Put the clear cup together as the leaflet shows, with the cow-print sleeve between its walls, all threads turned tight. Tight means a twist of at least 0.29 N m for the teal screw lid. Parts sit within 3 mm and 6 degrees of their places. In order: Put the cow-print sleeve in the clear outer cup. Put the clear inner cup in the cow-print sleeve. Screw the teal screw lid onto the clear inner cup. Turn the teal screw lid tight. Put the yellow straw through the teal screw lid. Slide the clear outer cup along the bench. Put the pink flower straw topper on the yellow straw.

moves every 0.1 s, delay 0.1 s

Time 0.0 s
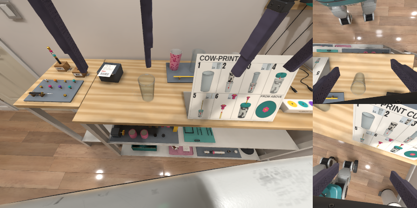C554 R562545309500600500599500514128e616488258 L476541306500600500401500486128e411486272 E492553

hold
B500500498
B500500493
B500500486
B500500479
B500500472
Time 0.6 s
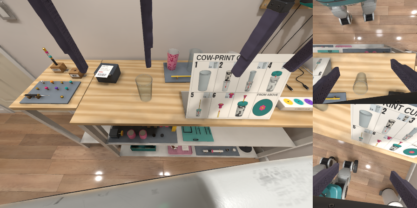C554 R562545309500600500599500514128e616488259 L476541306500600500401500486128e411486271 E492553

L501500500 B500500465
R501500500 B500500458
B500500452
R501500499 B500500447
B500500442
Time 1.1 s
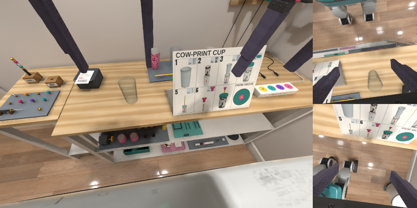C554 R562545309500600500599500514128e615488260 L477541306500600500401500486128e410486270 E492553

B500500437
B500500433
B500500429
B500500425
L501500500 B500500422
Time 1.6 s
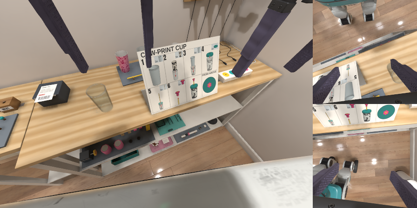C554 R562545308500600500599500514128e615488261 L477541306500600500401500486128e410486269 E492553

B500500420
B500500419
B500500418
B500500418
B500500418
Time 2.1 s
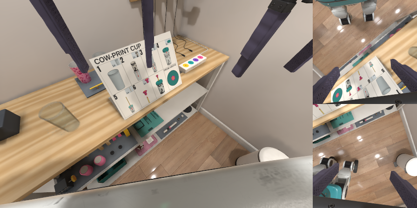C554 R562545308500600500599500514128e615488261 L477541307500600500401500486128e410486269 E492553

B500500419
B500500420
B500500422
B500500425
B500500428
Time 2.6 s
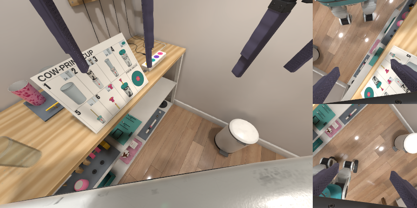C554 R562545308500600500599500514128e615488261 L477541307500600500401500486128e410486269 E492553

B500500432
B500500436
L499500500 B500500441
B500500446
B500500452
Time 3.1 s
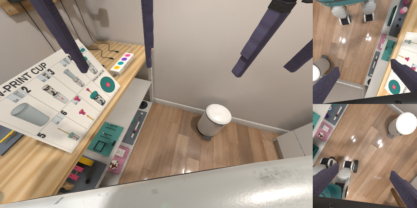C554 R562545308500600500599500514128e615488260 L477541307500600500401500486128e410486270 E492553

B500500458
B500500464
B500500471
R499500501 B500500477
L499500500 B500500484
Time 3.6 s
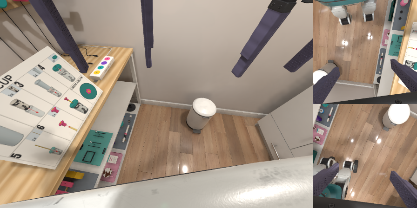C554 R562545308500600500599500514128e616488258 L477541307500600500401500486128e411486271 E492553

B500500492
B502500498
B508500500
B517500500
B527500500
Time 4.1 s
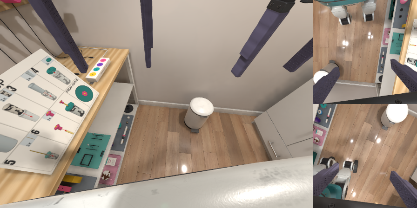C553 R562545309500600500599500514128e616488257 L476541307500600500401500486128e411487272 E492553

B537500500
B545500500
B551500500
B557500500
B562500500
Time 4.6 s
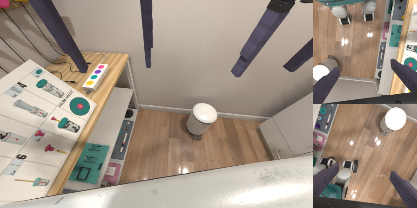C553 R562545309500600500599500514128e616488255 L476541307500600500401500486128e411486269 E492553

B565500500
B567500500
B567500500
B566500500
B564500500
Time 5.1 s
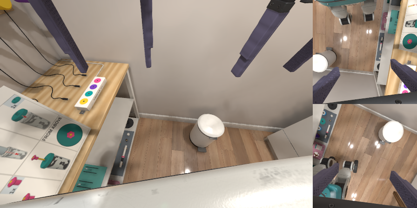C554 R562545309500600500599500514128e617488254 L476541307500600500401500486128e412486268 E492553

B560500500
B555500500
B549500500
B542500500
B534500500
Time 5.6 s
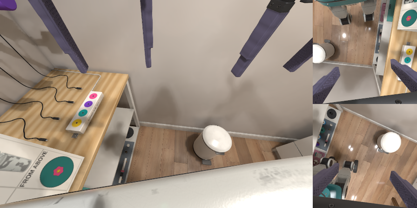C554 R562545309500600500599500514128e616488255 L476541307500600500401500486128e411486269 E492553

B525500500
B515500500
L500499498
B501500503
B500500507
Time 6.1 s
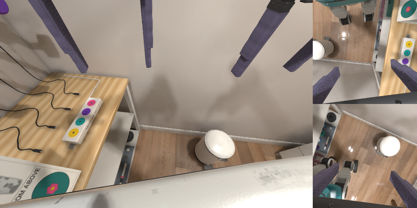C554 R562545309500600500599500514128e616488257 L476541306500600500401500486128e411486272 E492553

B500500512
B500500517
B500500523
R499500500 B501500528
B501500532
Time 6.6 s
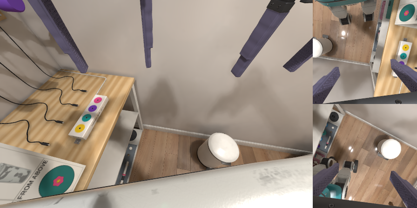C554 R562545309500600500599500514128e616488256 L476541306500600500401500486128e412486273 E492553

B500500536
L499500500 B500500541
B500500546
B500500550
B500500554
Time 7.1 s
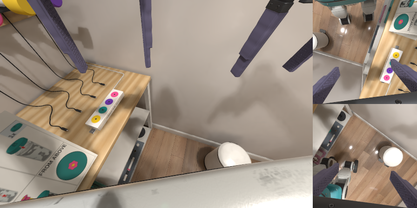C554 R562545309500600500599500514128e617488256 L476541306500600500401500486128e412487273 E492553

B500500558
B500500561
R499500500 B500500565
B500500568
B500500571
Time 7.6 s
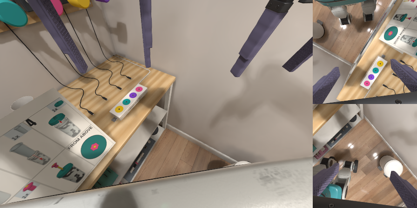C554 R562545309500600500599500514128e617488255 L476541306500600500401500486128e412487274 E492553

B500500573
B500500576
B500500578
B500500580
B500500582
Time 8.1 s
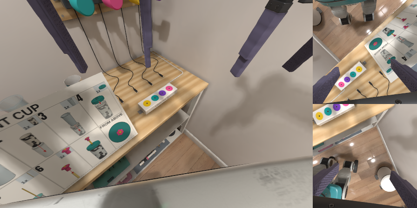C554 R562545309500600500599500514128e617488254 L476541306500600500401500486128e412487274 E492553

B500500583
L499500499 B500500584
B500500585
L500500500 B500500585
B500500585
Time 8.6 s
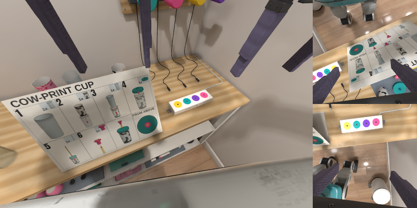C554 R562545309500600500599500514128e617488254 L476541306500600500401500486128e412487274 E492553

B500500584
B500500584
B500500583
B500500582
B500500581
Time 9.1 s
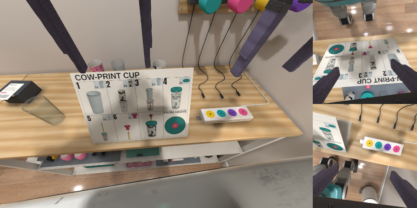C554 R562545309500600500599500514128e617488254 L476541306500600500401500486128e412487274 E492553

B500500579
B500500577
B500500575
B500500572
B500500569
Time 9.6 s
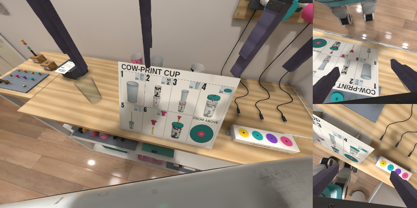C554 R562545309500600500599500514128e617488255 L476541306500600500401500486128e412487274 E492553

B500500566
B500500563
B500500559
B500500555
B500500551
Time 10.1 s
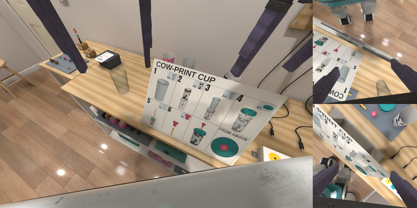C554 R562545309500600500599500514128e617488255 L476541306500600500401500486128e412487274 E492553

B500500547
L501500500 B500500543
B500500538
B500500534
R501500500 B500500529
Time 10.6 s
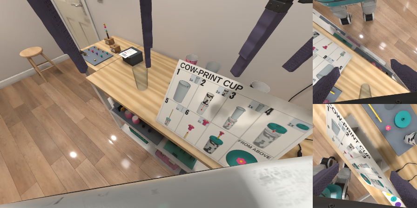C554 R562545309500600500599500514128e616488256 L476541306500600500401500486128e412487273 E492553

B500500524
B500500519
B500500514
R501500499 L501500500 B500500509
B500500504
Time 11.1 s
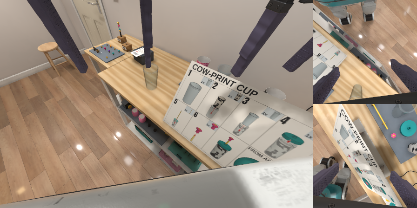C554 R562545309500600500599500514128e616488257 L476541306500600500401500486128e411487272 E492553

R500500500
hold
hold
E499500
E486496
E459489
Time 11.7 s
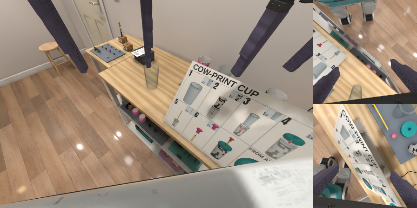C554 R562545309500600500599500515128e616488258 L476541306500600500401500485128e411487271 E492553

E429481
E410476
E412476
E435482
hold
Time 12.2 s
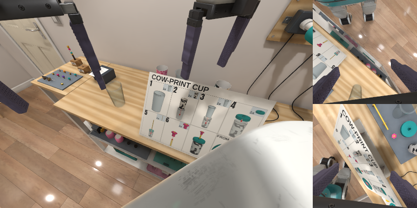C548 R529547326500600500586500551128e598490299 L451542291500600500414500449128e403488235 E470547

hold
hold
hold
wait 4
R502499502500501500500
R504499504501502501500
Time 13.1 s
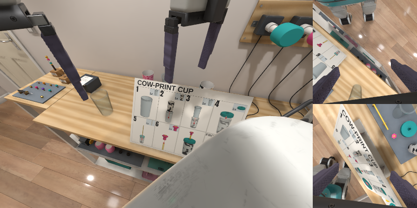C546 R521547328500600500582500558128e592490307 L446543287500600500418500442128e403489226 E465546

R506498507501503501500e506502496
R509497509501505502500e507501494
R511496512502506502500e509502493
R514496514502507502500e511504493
R517496515502508503500e513506492
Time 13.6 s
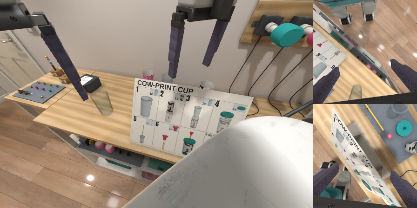C546 R525546332497600502586501551128e596492305 L446543287500600500418500442128e403489226 E465546

R519496517502509504500e514508491
R522496518502510504500e515509490
R525497519501511504500e516510490
R527498519501511504500e516512491
R528501518501511504500e516515491
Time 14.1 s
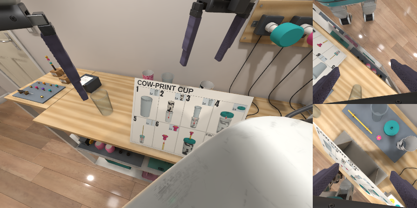C546 R536543342490599506593507535128e605497300 L446543287500600500418500442128e403489226 E465546

R530503518500512505500e516517491
R530506518500512505500e516518492
R530509518499511505500e515520493
R529513516498511505500e514522495
R527516515498510505500
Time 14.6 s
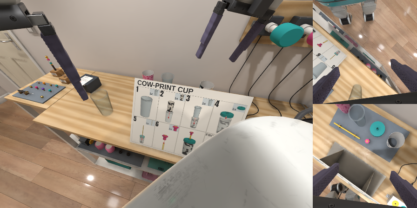C546 R552546352481598508597518514128e614507296 L446543287500600500418500442128e403489226 E465546

R525519514497509505500e511525498
R522522513497508505500e508526501
R518524513496507504500e506526504
R514526513496506503500e503525508
R510527512495505502500e501525509
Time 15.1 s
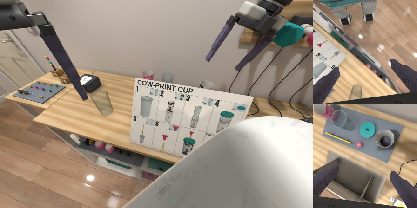C546 R565557360471596506596529497128e619521296 L446543287500600500418500442128e403489226 E465546

R506527512495504501500e498523512
R503526512496503501500e496520514
R500524511496502500500e495518514
R498522511497501499500e494514514
R497521512497501497500e493511515
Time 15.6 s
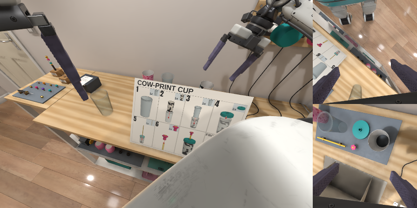C546 R568571366468595500594531487128e618533302 L446543287500600500418500442128e403489226 E465546

R496518512497500496500e491509516
R496515512498500496500e491506515
R496513511499500496500e490504514
R497509511500499495500e490502514
R499506512500499494500e490500513
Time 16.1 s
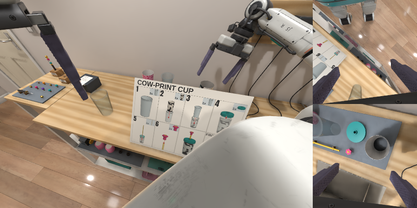C546 R566580373474596495596525486128e613537310 L446543287500600500418500442128e403489226 E465546

R500504512500500494500e489500513
R501502511501500493500e491494510 Le500500500
R503500510501500493500e491492508
R505497512502500493500e492489508
R506495512502501493500e492489507 Le500498500
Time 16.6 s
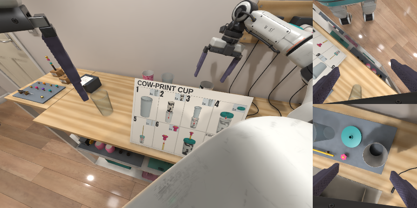C546 R566583378485599495598514487128e608537316 L446543287500600500418500442128e403489226 E465546

R506496509502501493500e493492505
R505496507502501494500e495495504
R505495507502501496500e496493503
R505496505501500496500
R504496504501500497500
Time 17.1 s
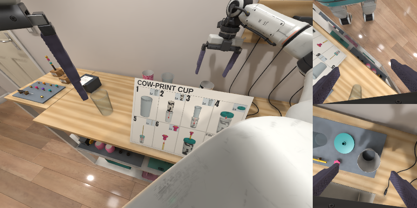C546 R569581383496600499599504485128e604532319 L446543287500600500418500442128e404488226 E465546

R503498503501501498500
R503498502
R501499501500500499500
hold
R500500500
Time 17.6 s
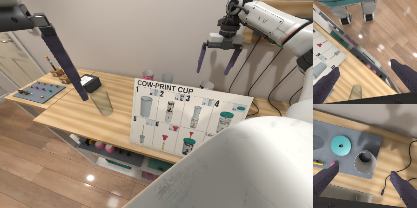C546 R570579385500600500599500485128e603531320 L446543287500600500418500442128e403489226 E465546

hold
hold
R500509500500498500460 L497508508504493498500
R501519500501496500460 L493518516508484496497
R501521499501496500460 L489529525511475492500
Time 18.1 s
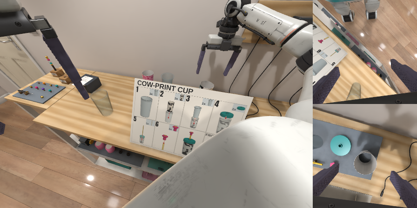C546 R570582385500600500599500487127e603531320 L445546290502600504423504436128e402489226 E465546

R501517500500496501460 L486536532514468488495
R501510500500498500460 L485539535515466485500
R500503500500500500460 L485539536515466483500e478522485
R500500500500500500467 L485538536514466480500e480523486
L484538536513467478496e481525489
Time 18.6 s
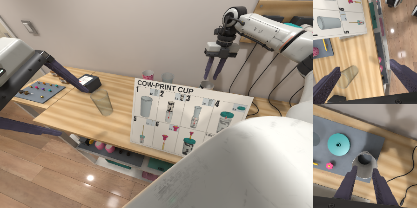C546 R571588385500600500600500491028e605534319 L437565307515593535478537410123e391499219 E465546

L484538536512469476500e483528493
L484537536511470473500e485531497
L484537535510471471500e486534499
L484536535509473469496e489535503
L484536535508476467500
